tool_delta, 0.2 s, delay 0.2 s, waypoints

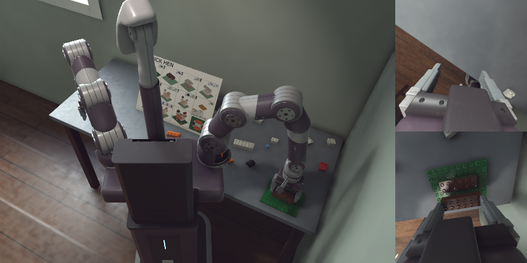R 355 1182 704, 0 100 0, 88 0 -48, 88. L -485 1152 1102, 0 100 0, 100 0 1, 94. Base. Camera 1252, 0 75 66, 100 0 0

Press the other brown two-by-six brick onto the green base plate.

R503499514500500500490 L500500500 B500500500
